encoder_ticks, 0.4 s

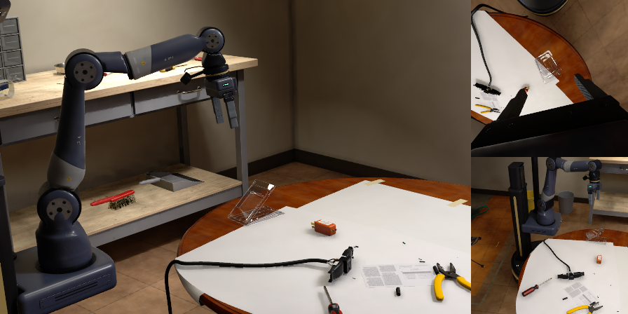R joints 28 21 56 -4 96 -8, 462 -235 1025, 9 -13 -99, 36 93 -9, 99. Torso joints 290. Camera -827 -1722 1503, 64 72 -28, 74 -67 -4
2370,2284,2682,2001,3136,1958,99,290

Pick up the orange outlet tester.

2420,2353,2716,1903,2936,2243,92,290
